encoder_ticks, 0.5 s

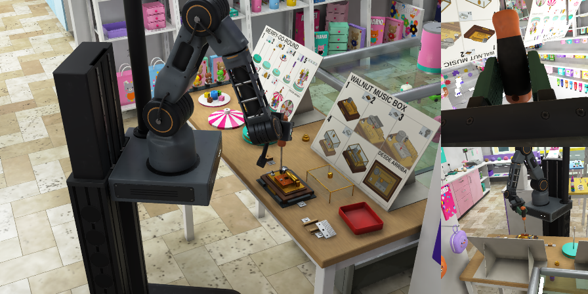R joints 13 17 143 82 65 23, 372 101 233, 23 87 -44, -97 26 0, 33. Torso joints 586. Base. Camera 400 -1330 1027, -13 85 -51, 99 13 -3
2196,2239,3673,2979,2786,2307,33,586,0,0,2048

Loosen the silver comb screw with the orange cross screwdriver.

2208,2248,3669,2969,2789,2302,0,586,0,0,2048
